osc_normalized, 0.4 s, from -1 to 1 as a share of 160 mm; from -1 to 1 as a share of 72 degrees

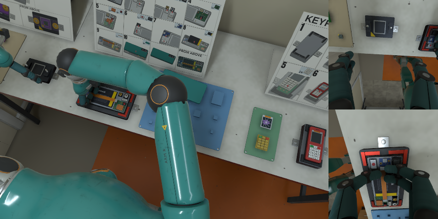R 419 181 877, 1 0 -100, 100 -1 1, 4, tips 0 -12 130, 12 10 131, -12 8 130. L 380 393 991, 1 -1 -100, 0 -100 1, 126, tips 0 75 145, 12 -74 147, -12 -74 147. Base. Camera 134 -175 1794, 31 10 -94, 29 -96 -1

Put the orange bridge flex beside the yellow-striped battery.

[0.000, 0.000, 0.000, 0.000, 0.000, 0.000, 0.96, 0.000, -0.011, 0.008, 0.000, 0.009, 0.007, 0.000, 0.000, 0.000, 0.000, 0.000, 0.000, 0.000, 0.000, 0.000, -1.00, 0.000, 0.000, 0.000, 0.000, 0.000, 0.000, 0.000, 0.000, 0.000, 0.000, 0.000, 0.000]
